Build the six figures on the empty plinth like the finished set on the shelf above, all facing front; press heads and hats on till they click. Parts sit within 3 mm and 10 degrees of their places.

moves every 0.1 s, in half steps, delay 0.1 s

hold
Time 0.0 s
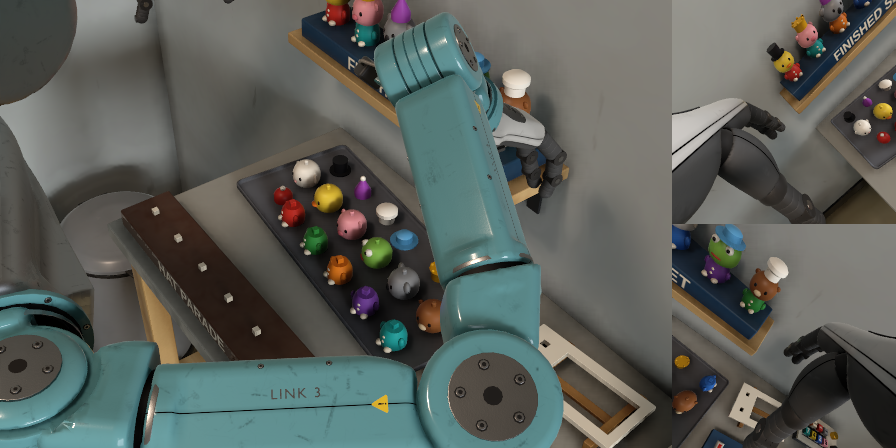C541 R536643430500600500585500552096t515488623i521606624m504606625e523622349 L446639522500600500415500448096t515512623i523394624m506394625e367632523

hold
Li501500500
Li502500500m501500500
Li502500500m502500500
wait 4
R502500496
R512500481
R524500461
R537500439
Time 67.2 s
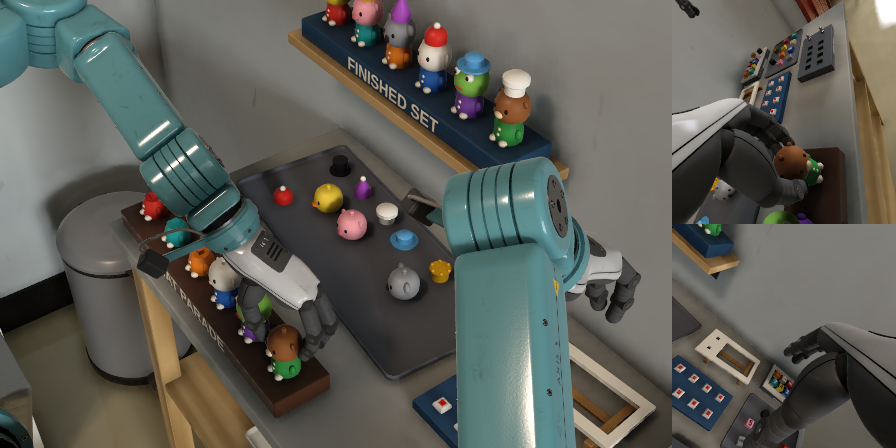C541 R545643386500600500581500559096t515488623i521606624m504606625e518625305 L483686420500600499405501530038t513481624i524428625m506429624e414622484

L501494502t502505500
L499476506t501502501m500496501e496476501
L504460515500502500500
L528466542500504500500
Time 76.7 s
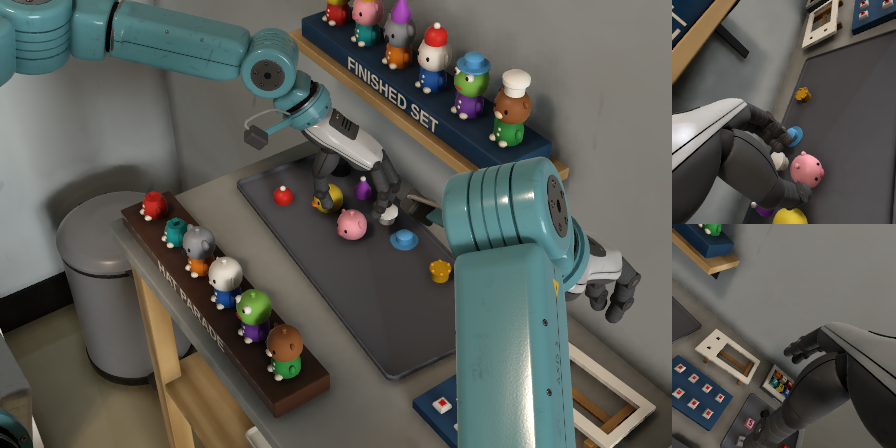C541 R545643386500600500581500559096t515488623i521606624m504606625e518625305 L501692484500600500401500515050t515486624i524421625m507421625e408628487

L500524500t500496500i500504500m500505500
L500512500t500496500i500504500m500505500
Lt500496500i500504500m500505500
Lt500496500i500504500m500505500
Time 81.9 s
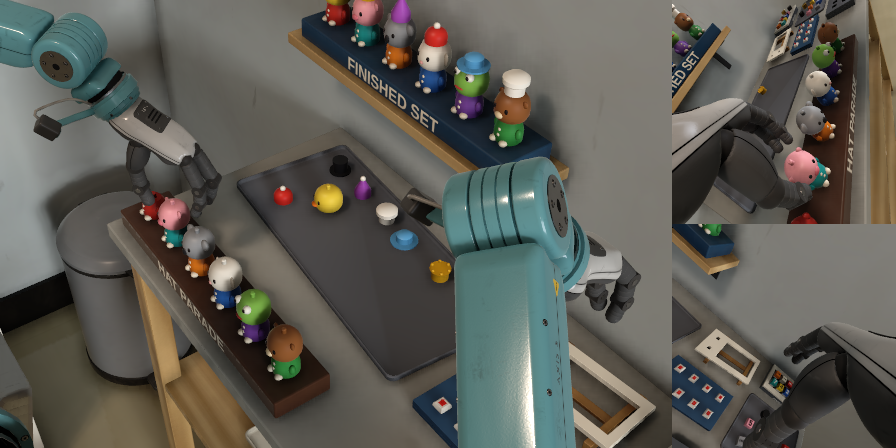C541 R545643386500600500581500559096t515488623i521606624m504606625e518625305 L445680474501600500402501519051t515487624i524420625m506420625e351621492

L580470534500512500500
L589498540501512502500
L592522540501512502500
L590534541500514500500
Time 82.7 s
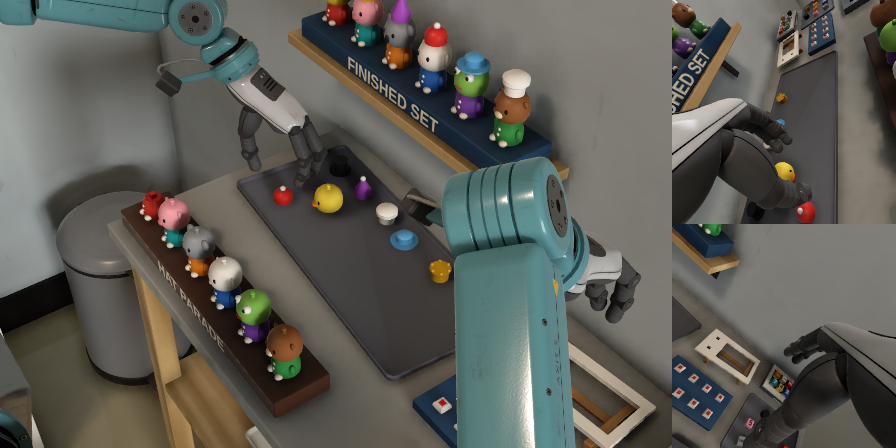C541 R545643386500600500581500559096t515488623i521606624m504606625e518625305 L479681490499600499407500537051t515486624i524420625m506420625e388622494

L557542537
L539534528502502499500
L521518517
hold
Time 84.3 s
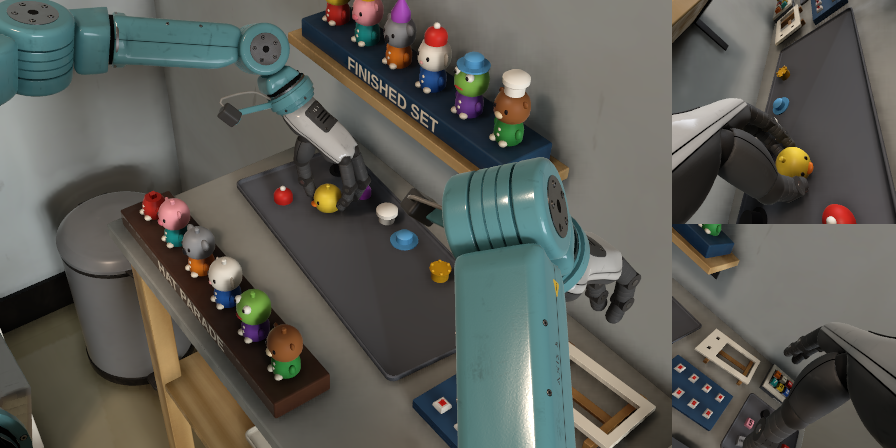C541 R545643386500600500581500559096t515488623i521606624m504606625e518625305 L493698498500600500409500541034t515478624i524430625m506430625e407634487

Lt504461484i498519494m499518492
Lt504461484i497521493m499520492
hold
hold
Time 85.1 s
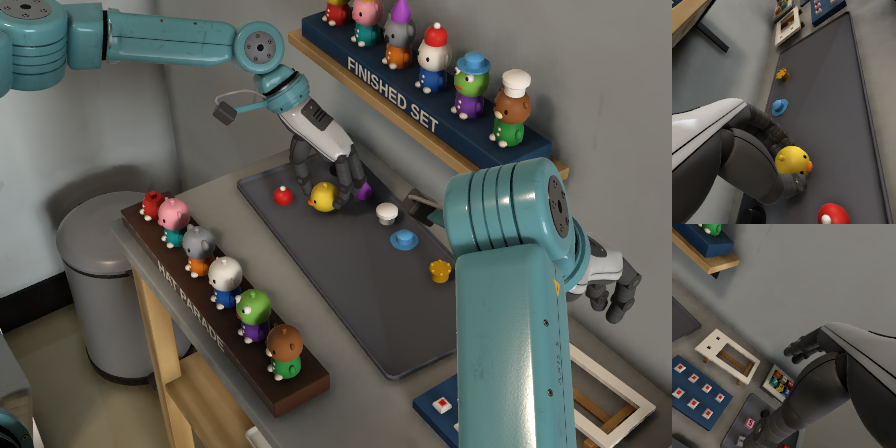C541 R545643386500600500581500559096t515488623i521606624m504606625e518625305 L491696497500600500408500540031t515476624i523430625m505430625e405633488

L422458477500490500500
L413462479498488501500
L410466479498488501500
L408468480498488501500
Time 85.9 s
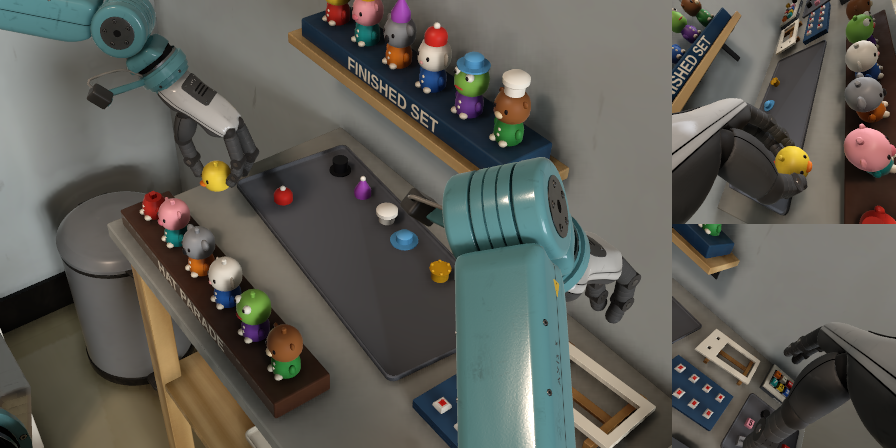C541 R545643386500600500581500559096t515488623i521606624m504606625e518625305 L454681489501600501403500523031t515476624i523430625m505430625e363620495

L413482489498492501500
L428488493
L449492497500498503500
L473498498
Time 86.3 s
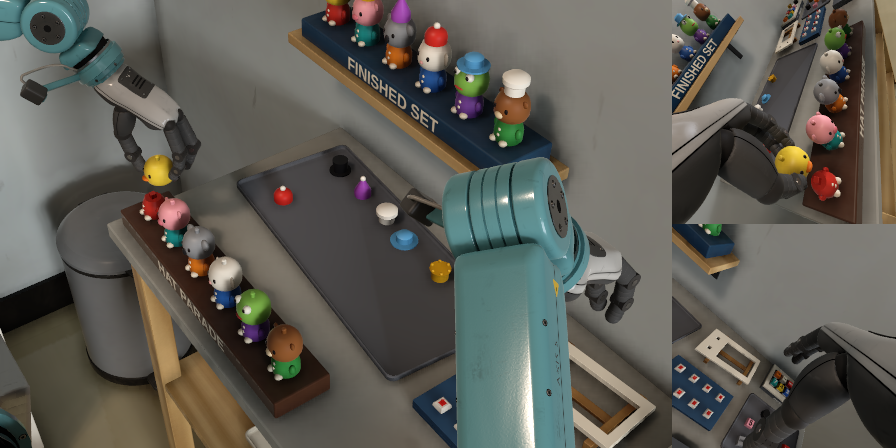C541 R545643386500600500581500559096t515488623i521606624m504606625e518625305 L437678487501600500402500518031t515476624i523430625m505430625e344622489

hold
L500500500
hold
L500502500
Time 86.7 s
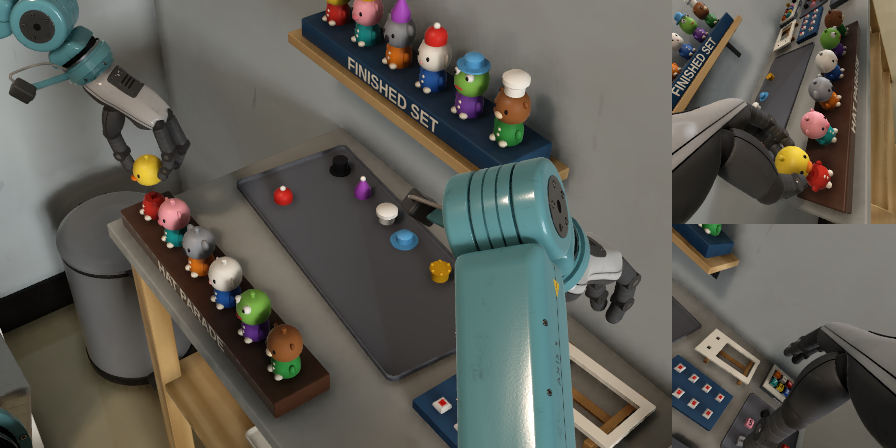C541 R545643386500600500581500559096t515488623i521606624m504606625e518625305 L435678487499600500402499518031t515476624i523430625m505430625e341622488

L500514500499502498500
L498526501
L498528501
L500526500
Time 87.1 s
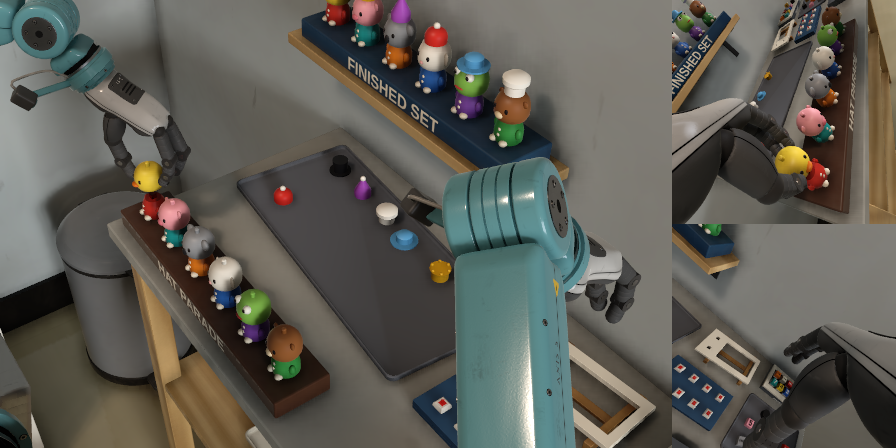C541 R545643386500600500581500559096t515488623i521606624m504606625e518625305 L434681487500600500402500519031t515476624i523430625m505430625e341622488

L500522500
L500520500
L500522500
L500526500
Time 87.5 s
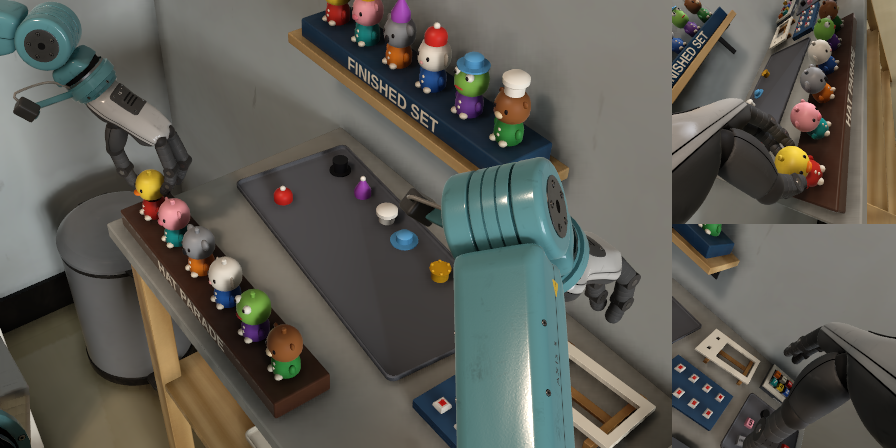C541 R545643386500600500581500559096t515488623i521606624m504606625e518625305 L435684487501600500402501519031t515476624i523430625m505431625e341623488

L498526501498500501500
hold
hold
L498524501
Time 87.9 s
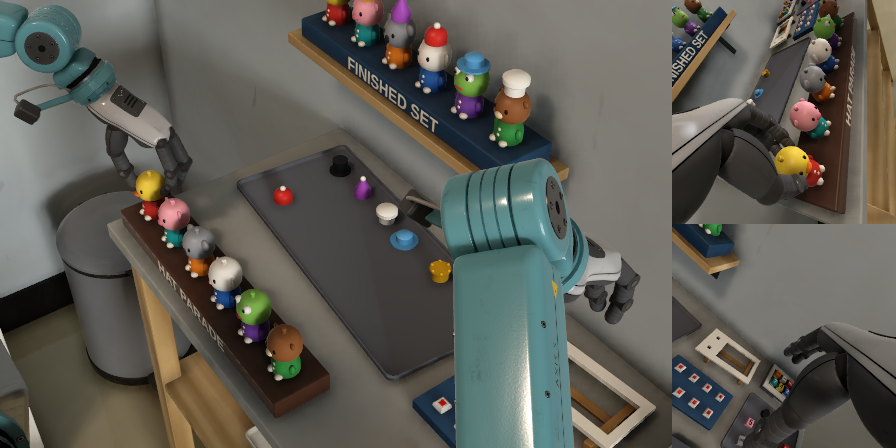C541 R545643385500600500581500559096t515488623i521606624m504606625e518625305 L435685487501600500402501519031t515477624i523431625m505431624e341623488

hold
L497526500
L497528500
hold
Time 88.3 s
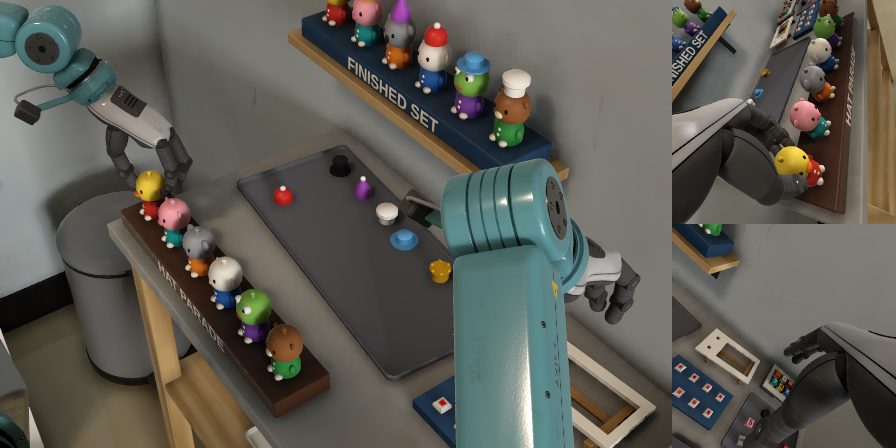C541 R545643385500600500581500559096t515488623i521606624m504606625e518625305 L435685487501600500402501519031t515477624i523431624m505432624e341623488

hold
hold
L498516501t503469489i499515496m500514495
L498508501t501489498i500505499m500505499
L498506501t500501500i500499500m500499500
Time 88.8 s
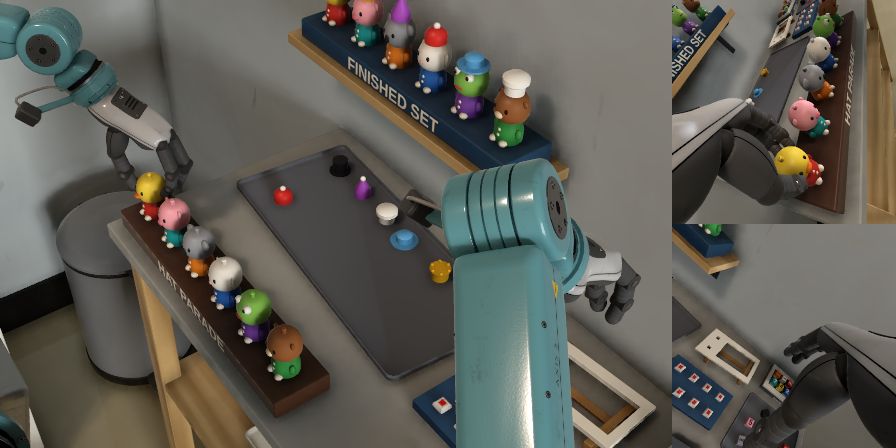C541 R545643385500600500581500559096t515488623i521606624m504606625e518625305 L435686487501600500402501519031t515477624i523431624m505431624e342623488

L497504500t500501500i499499500
L497502500t500501500i499498500m500498500
Lt500501500i500498500m500498500
L500500500t500506500i500494500m500495500
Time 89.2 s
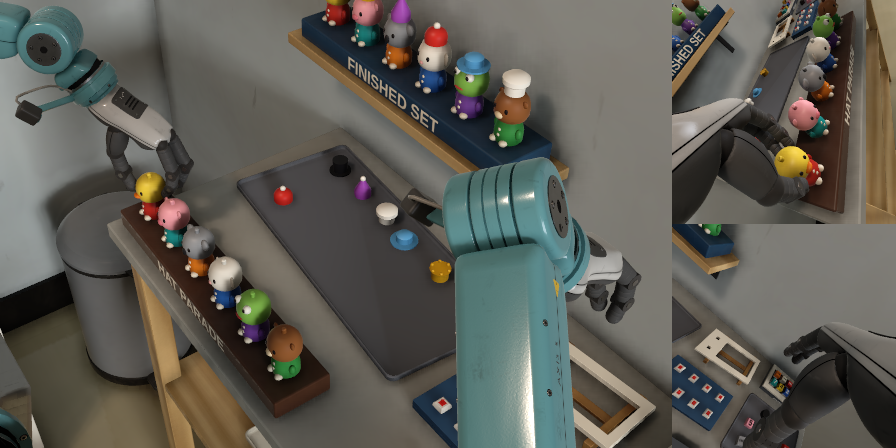C541 R545643386500600500581500559096t515488623i521606624m504606625e518625305 L435686487500600500402500519036t515480624i523428625m505429624e341623488

L500494500t500508500i500491500m500491500
L500472500t500505500i500493500m501493500
L505450504500498500500i501498500
L529448515499490498500m501499501
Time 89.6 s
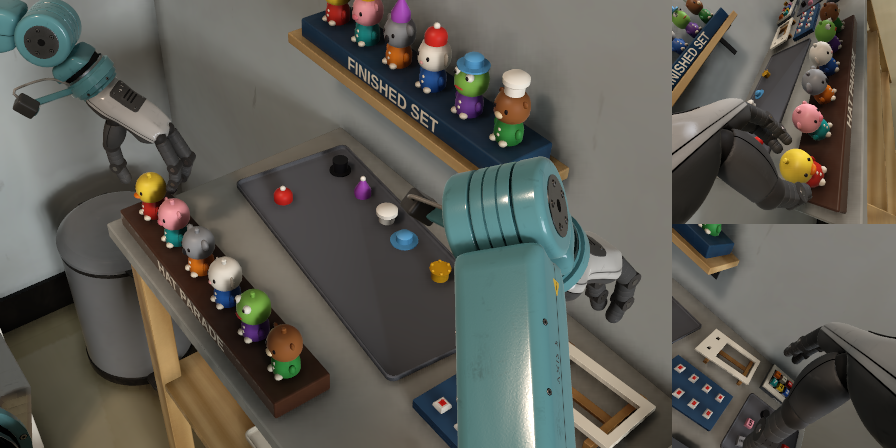C541 R545643386500600500581500559096t515488623i521606624m504606625e518625305 L435682487500600499402500519051t515486624i523420625m506421625e341623488

L558462529499480498500i500500501
L583488542500470497500e569480527
L595510547501462494500
L598522551502456493500
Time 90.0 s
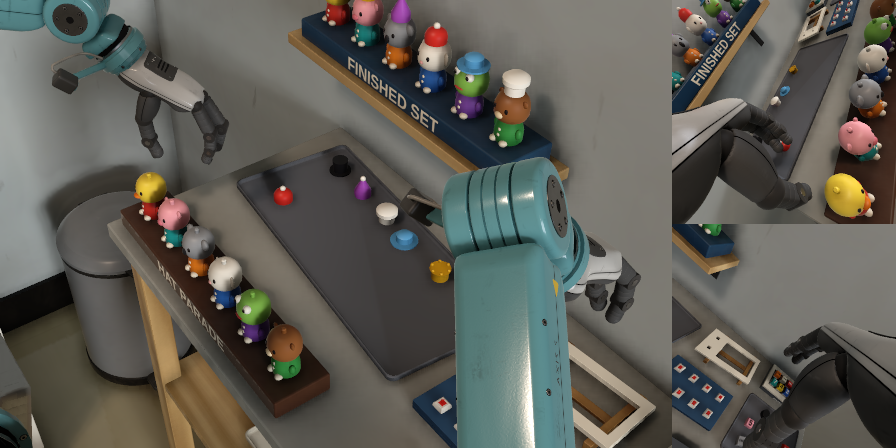C541 R545643386500600500581500559096t515488623i521606624m504606625e518625305 L448676494502600499400502502052t515487624i524420626m507420625e350620492

L595530547502456493500
L597532549504456495500
L598534548504456495500
L597538549504456495500
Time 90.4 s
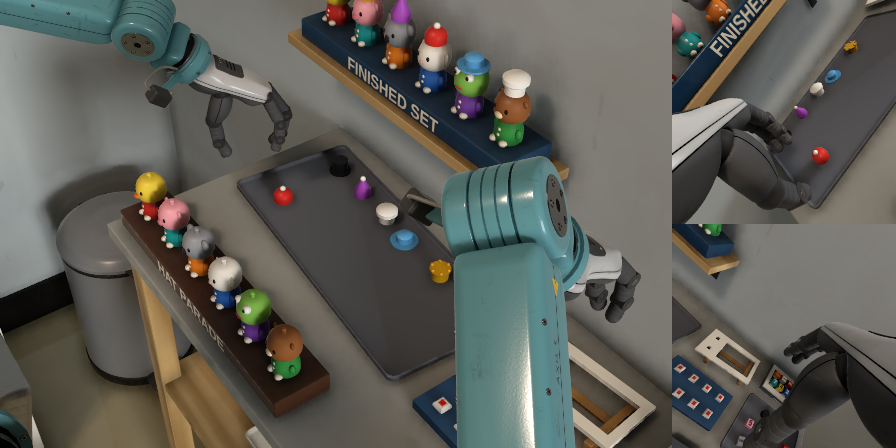C541 R545643386500600500581500559096t515488623i521606624m504606625e518625305 L469682504505600501405506470052t515487624i523420626m507420625e369620495

L594538549504458495500e605518489
L588538545504466495500e602520481
L580536541504476495500e593526476
L563530535503486498500
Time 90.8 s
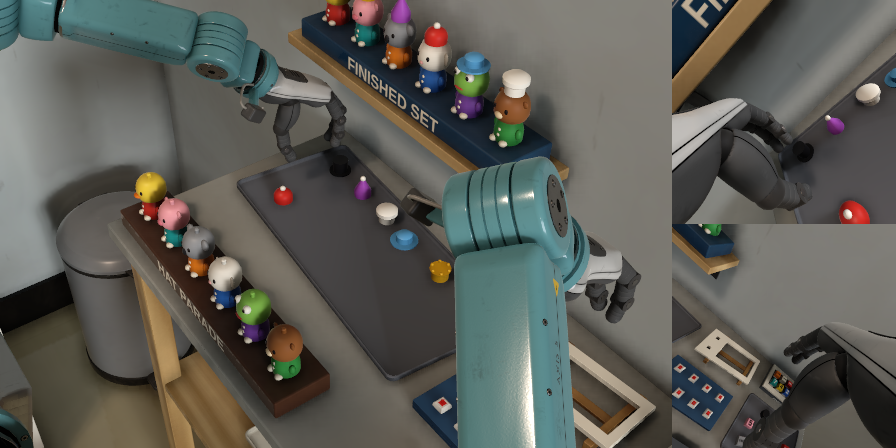C541 R545643386500600500581500559096t515488623i521606624m504606625e518625305 L489689514508600505417509445051t515486624i523420626m507420625e392623493

L542524525
L521516514502498499500
hold
hold
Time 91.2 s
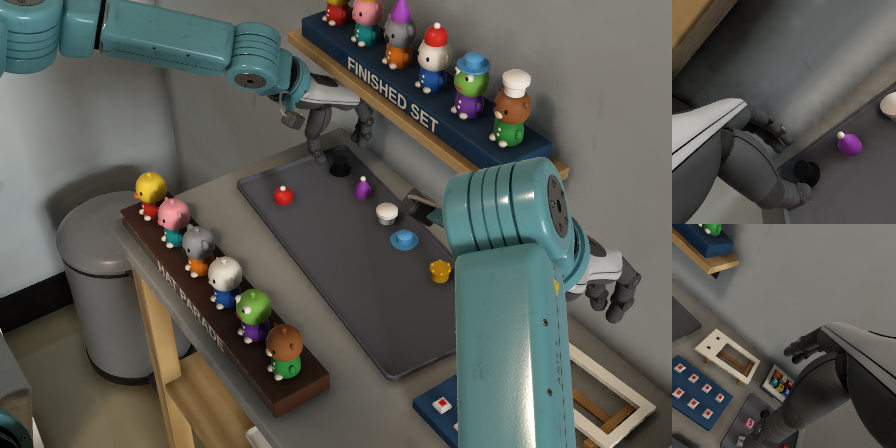C541 R545643386500600500581500559096t515488623i521606624m504606625e518625305 L497693519508599506419510442051t515486624i523420626m507420625e404628489

L500500500
L500502500t500497501i500503500m500503500
L500504500t500495501i500505500m500505500
L500508500t500495500i500505500m500505500
Lt500495500i500506500m500505500
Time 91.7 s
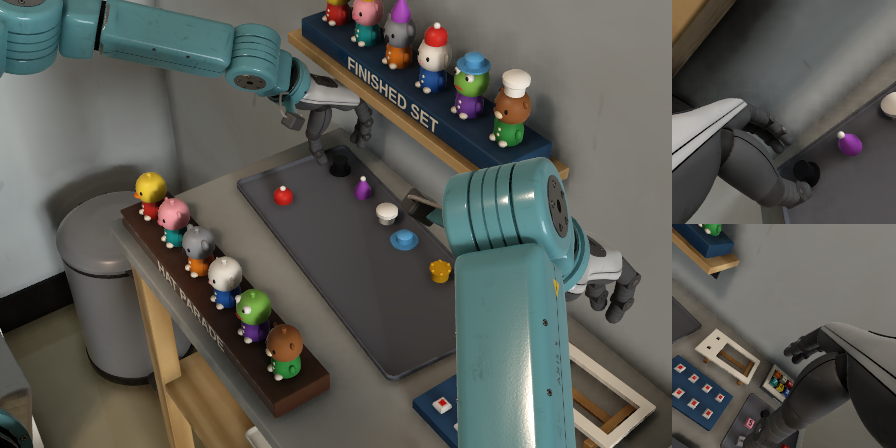C541 R545643386500600500581500559096t515488623i521606624m504606625e518625305 L497694519508599506420510442046t515484625i523423626m507423625e404628489

L500504500t500495500i500506500m500505500
L500504500t500496500i500506500m500505500
L500508500t500495500i500506500m500505500
L500516500t500495500i500506500m500505500
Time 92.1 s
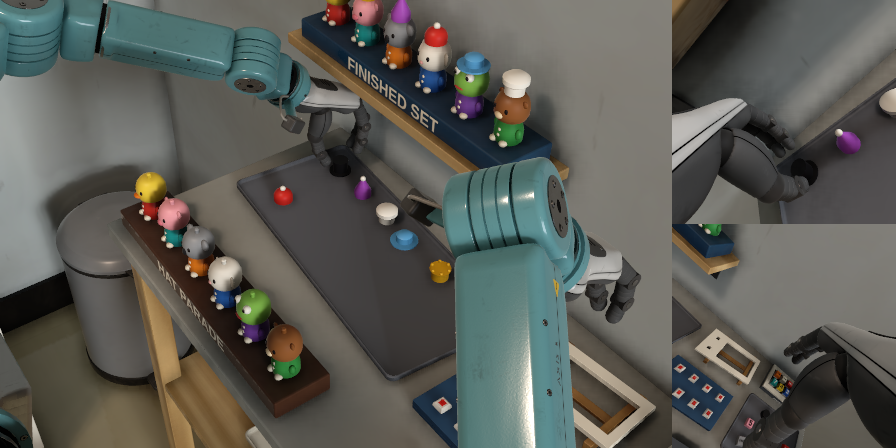C541 R545643386500600500581500559096t515488623i521606624m504606625e518625305 L497695519508599506419510442034t515478625i523430626m506429625e404629489

L500524500t500495500i500506500m500505500
L500524500t500494500i500507500m500505500
L500516500t500494500i500507500m500506500
L500506500t500494500i500507500m500506500
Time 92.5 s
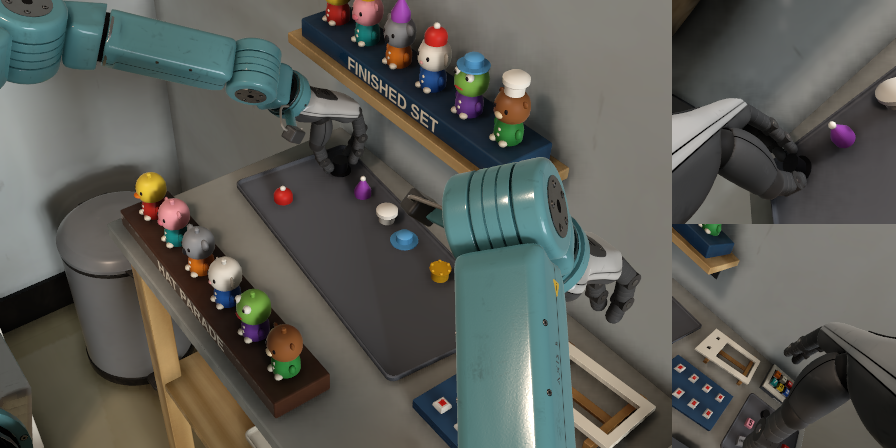C541 R545643386500600500581500559096t515488623i521606624m504606625e518625305 L497699519508599506419510442021t515472625i524438626m506435626e405631488

Lt500500499i500502499m500506499
Lt500494498i500504498m500502499
Lt501487497i499506498m500503498
Lt502481495i498508497m499505497
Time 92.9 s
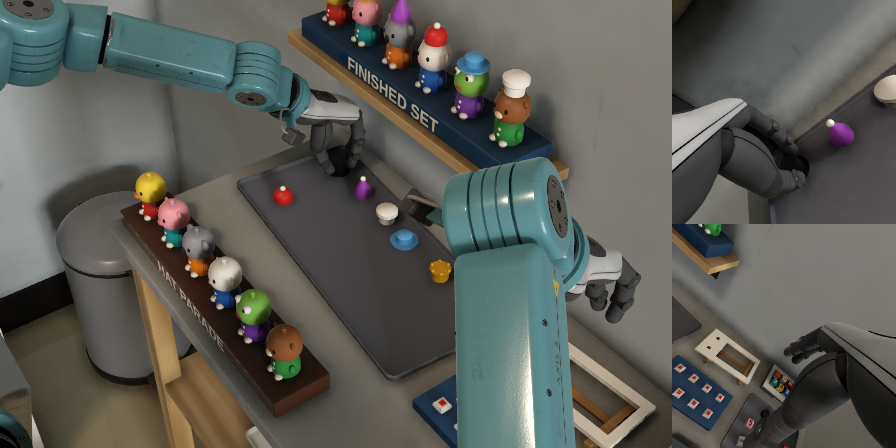C541 R545643386500600500581500559096t515488623i521606624m504606625e518625305 L497700519509599506419510442017t515472625i524441626m507440626e405631488

Li498509497m499507497
hold
Li498510497
hold
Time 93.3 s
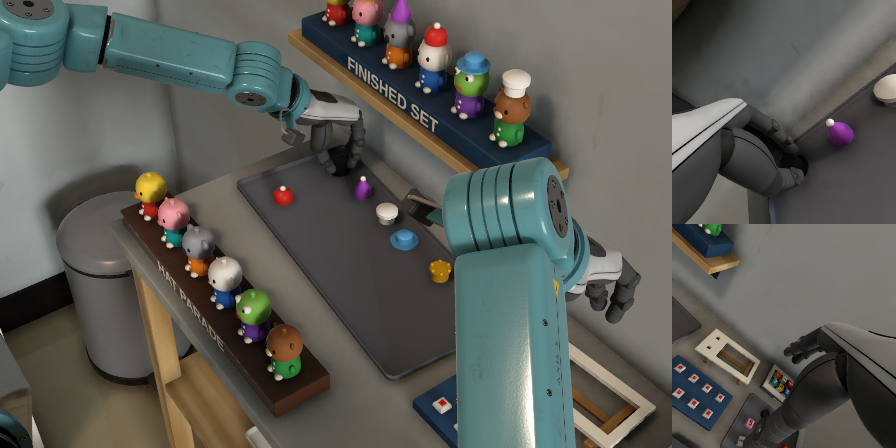C541 R545643386500600500581500559096t515488623i521606624m504606625e518625305 L497700519508599506419510442014t515469625i524441626m506439625e405632488

L499498498
L484482489
L467464480500502500500
L447452471500506500500e434462526
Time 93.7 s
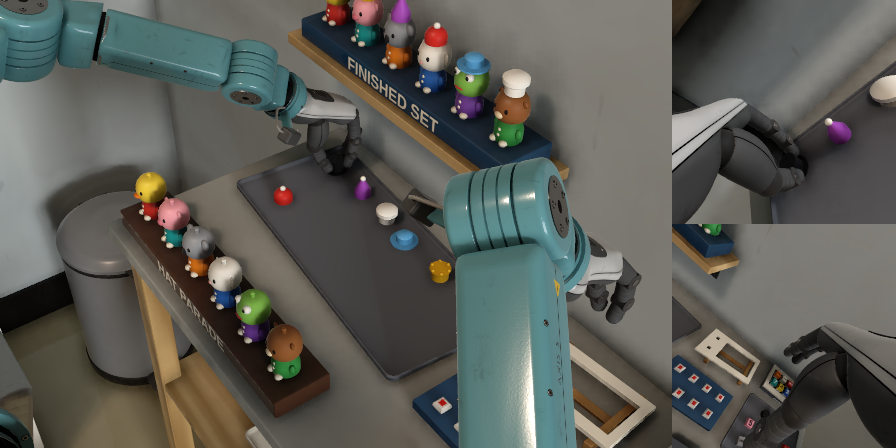C541 R545643386500600500581500559096t515488623i521606624m504606625e518625305 L494698517508599506419510442014t515469625i524441626m506439625e403631489

L432450462500508500500e418460526
L424452458500510500500
L420458456498512501500
L417462456498514501500
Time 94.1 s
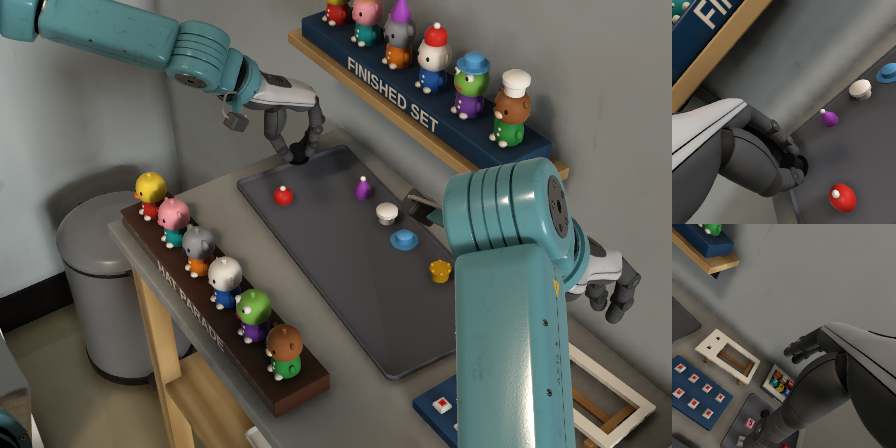C541 R545643386500600500581500559096t515488623i521606624m504606625e518625305 L480687509509599506416511447014t515469625i524441626m506439625e386623494

L416464457498514501500
L414466458498514501500
L413470456498514501500
L413472456498512501500
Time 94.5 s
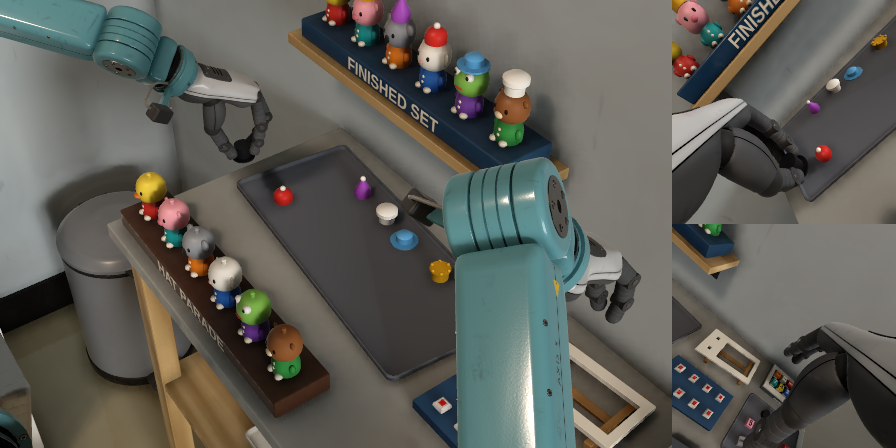C541 R545643386500600500581500559096t515488623i521606624m504606625e518625305 L462679500510599505411511456014t515469625i524441626m506439625e366621495

L413474456500512503500
L414478458500512503500
L419480462498508501500
L434486470
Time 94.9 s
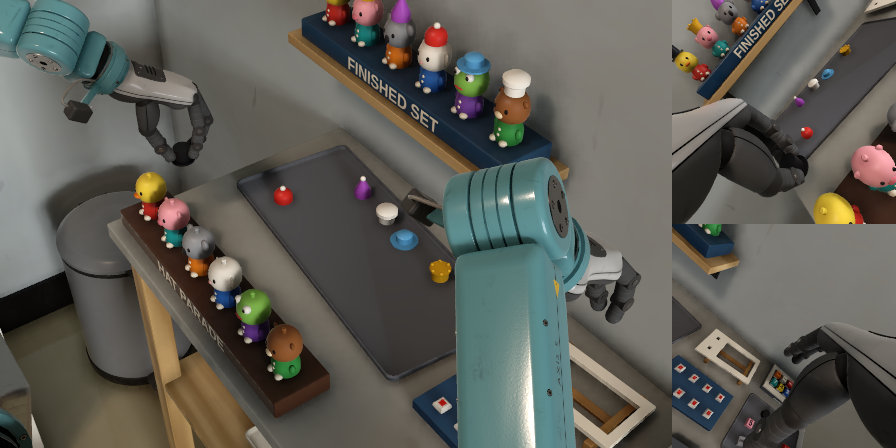C541 R545643386500600500581500559096t515488623i521606624m504606625e518625305 L446675492510599505408511463014t515469625i524441626m506439625e346622490

L450492478498502501500
L473498488
hold
hold
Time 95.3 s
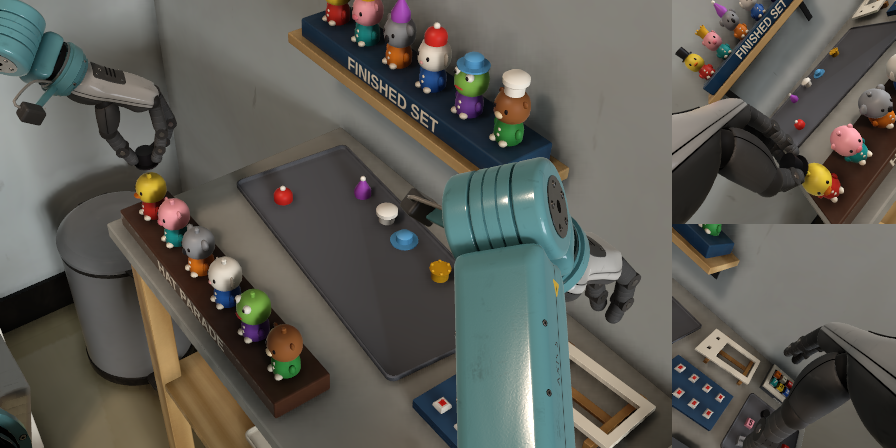C541 R545643386500600500581500559096t515488623i521606624m504606625e518625305 L435672487510599504407511464014t515469625i524441626m506439625e335623485

hold
L500510500497500500500
L500522500
L500526500
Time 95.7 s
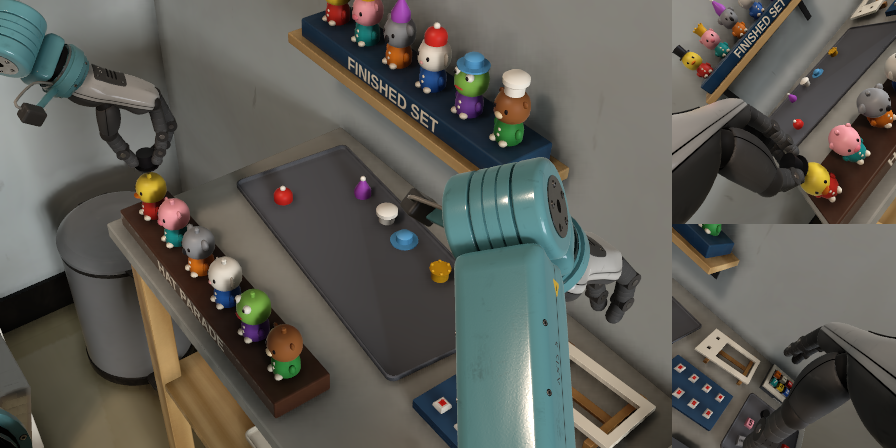C541 R545643386500600500581500559096t515488623i521606624m504606625e518625305 L435674487510599503407510464014t515469625i524441626m506439625e335623485

L500522500
L500522500499500498500
L500522500
L500516500
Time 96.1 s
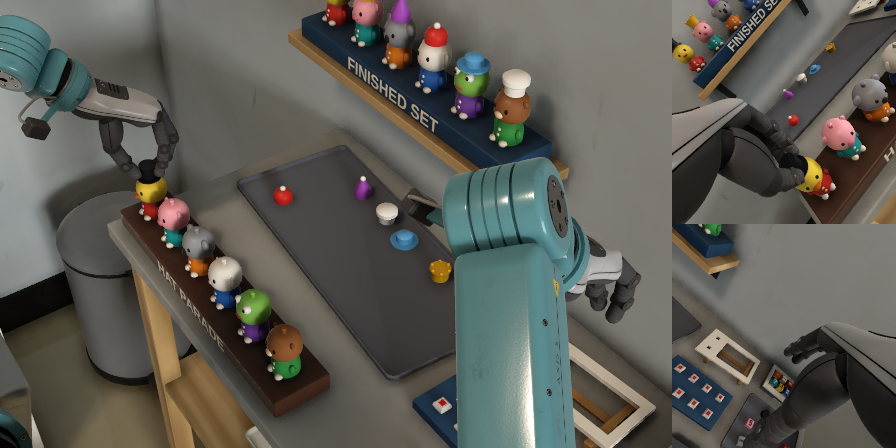C541 R545643386500600500581500559096t515488623i521606624m504606625e518625305 L435678487511599502407511464014t515469625i524441626m506440625e335624485

hold
hold
L498510501t501492498i499505499m500503499
L498506501t500500501i500501500m500501500
L498504501t500501500i500499500m500499500
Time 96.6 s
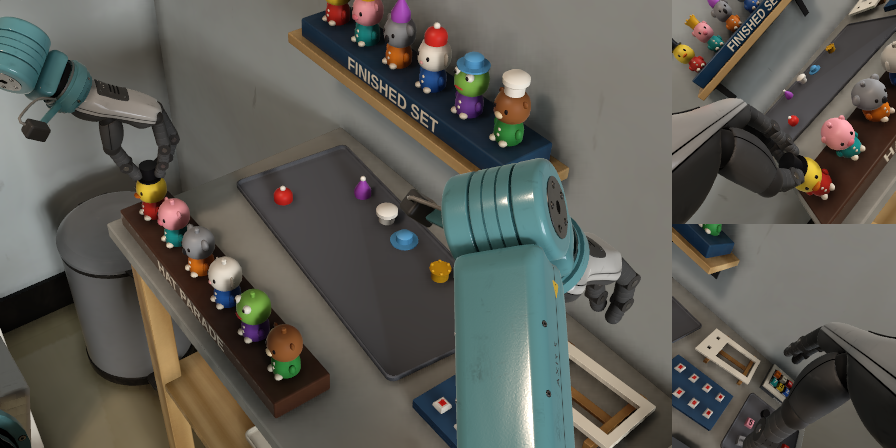C541 R545643386500600500581500559096t515488623i521606624m504606625e518625305 L435679487511599502407511464015t515470625i524441626m506439625e335624485

L500502500t500501500i500498500m500498500
Lt500502500i500497500m500497500
L500500500t500503500i500497500m500497500
Lt500508499i500490499m500492500
L500494500t501512499i500488499m500491500
